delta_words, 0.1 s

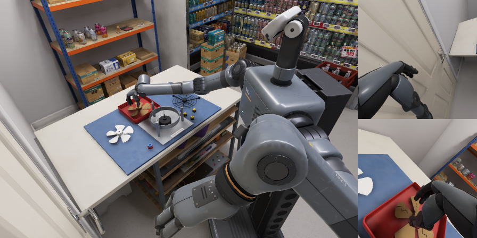R -343 848 1162, -1 100 0, -86 -1 52, 42, tips 16 18 123, 26 76 125, 6 77 125, -13 40 66. L 7 420 189, 0 100 0, 99 0 12, 96, tips 17 13 122, 29 -106 123, 6 -107 125, -18 -107 121. Base. Camera 946, -3 65 76, 100 5 0

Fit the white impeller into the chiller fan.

R left 21 near 58 cw 1 open 1t500500500i500501500m500500500r500500500 L left 1 down 1 near 1 B500500500
